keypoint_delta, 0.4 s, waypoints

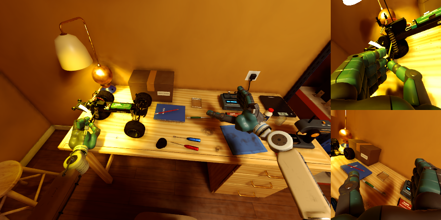R 313 472 502, -40 13 91, 86 -28 42, 156, tips 0 -96 181, 43 93 184, 14 93 184, -14 93 184, -43 93 184. L -448 620 481, -29 21 93, 87 47 17, 1, tips 0 18 181, 43 -8 180, 14 -8 180, -14 -8 181, -43 -8 180. Camera 695, 0 71 70, 100 0 0

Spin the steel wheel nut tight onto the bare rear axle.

R500500500 L501499501496498499503502500t500493497i500507497m500507497r500507497l500507497
